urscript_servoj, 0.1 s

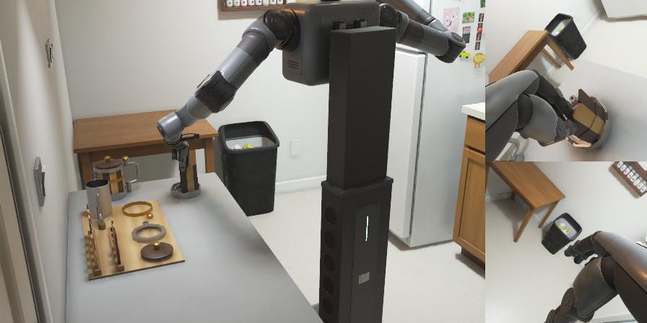R joints -29 61 57 134 80 -89 13, 373 -478 1342, 0 0 -100, 100 0 0, 96, tips 17 -13 122, 29 106 123, 6 107 125, -18 107 121. L joints -32 57 -3 111 75 -34 -39, 359 410 942, 3 -1 -100, -84 54 -3, 0, tips 17 -39 123, 24 -56 125, 6 -55 125, -13 -42 57. Torso joints 893. Base. Camera -1295 1072 1603, 82 -45 -34, -49 -87 -3
servoj([-0.5126, 1.0612, 0.9915, 2.3418, 1.4005, -1.5469, 0.2258]) # right
rq_move(0) # right
set_thumb([0.017, -0.013, 0.122]) # right
set_index([0.029, 0.106, 0.123]) # right
set_middle([0.006, 0.107, 0.125]) # right
set_ring([-0.018, 0.107, 0.121]) # right
servoj([-0.5657, 0.9952, -0.0551, 1.9314, 1.3027, -0.5987, -0.6751]) # left
rq_move(255) # left
set_thumb([0.017, -0.039, 0.123]) # left
set_index([0.024, -0.056, 0.125]) # left
set_middle([0.006, -0.055, 0.125]) # left
set_ring([-0.013, -0.042, 0.057]) # left
set_torso([0.893])
set_base([0.000, 0.000, 0.0000])

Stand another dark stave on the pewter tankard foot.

servoj([-0.5121, 1.0622, 0.9911, 2.3417, 1.4005, -1.5470, 0.2267]) # right
servoj([-0.5646, 0.9947, -0.0568, 1.9291, 1.3035, -0.5987, -0.6769]) # left
set_base([0.000, 0.000, -0.0004])
